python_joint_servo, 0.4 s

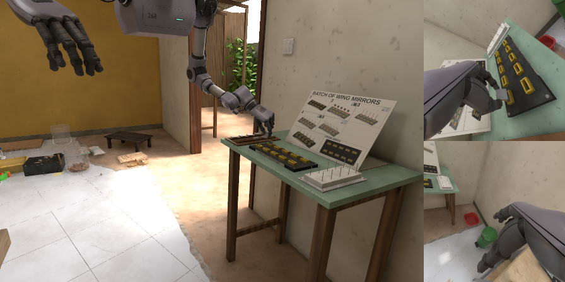R joints -24 96 92 -51 37 142, 454 -448 374, -8 16 -98, 93 37 -1, 96, tips 15 -12 123, 26 105 124, 5 106 125, -16 106 122, -40 102 103. L joints -29 11 101 -25 -29 12, 325 384 63, 14 40 -91, -99 11 -10, 10, tips 14 -29 124, 22 -63 125, 5 -45 63, -12 -42 56, -28 -40 51. Torso joints 630. Base. Camera 1013 -576 384, -72 63 -30, 66 75 1
right.servo_j([-0.427, 1.679, 1.605, -0.895, 0.654, 2.478])
right.gripper.move(0.096)
right.move_thumb(0.015, -0.012, 0.123)
right.move_index(0.026, 0.105, 0.124)
right.move_middle(0.005, 0.106, 0.125)
right.move_ring(-0.016, 0.106, 0.122)
right.move_little(-0.040, 0.102, 0.103)
left.servo_j([-0.515, 0.184, 1.763, -0.429, -0.514, 0.215])
left.gripper.move(0.010)
left.move_thumb(0.014, -0.029, 0.124)
left.move_index(0.022, -0.063, 0.125)
left.move_middle(0.005, -0.045, 0.063)
left.move_ring(-0.012, -0.042, 0.056)
left.move_little(-0.028, -0.040, 0.051)
torso.move(0.630)
base.move(0.000, 0.000, 0.000)

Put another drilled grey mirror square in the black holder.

right.servo_j([-0.427, 1.677, 1.605, -0.896, 0.655, 2.479])
left.servo_j([-0.390, 0.106, 1.502, -1.236, -0.452, 0.722])
left.gripper.move(0.000)
left.move_thumb(0.016, -0.040, 0.121)
left.move_index(0.021, -0.053, 0.122)
left.move_little(-0.027, -0.039, 0.051)
